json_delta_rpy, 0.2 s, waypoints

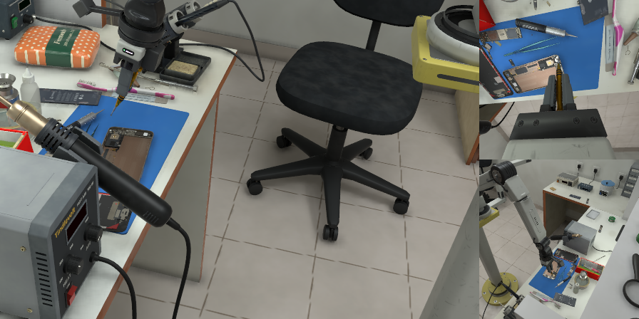R 608 -4 93, 24 0 -97, -1 -100 0, 9. Camera 297 784 581, 11 -80 -59, -97 -21 11

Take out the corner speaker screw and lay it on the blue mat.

{"arm": {"position": {"x": -8.0, "y": -2.0, "z": -6.0}, "rotation": {"roll": 0.1, "pitch": -9.0, "yaw": -0.3}, "grip": 0.00}}
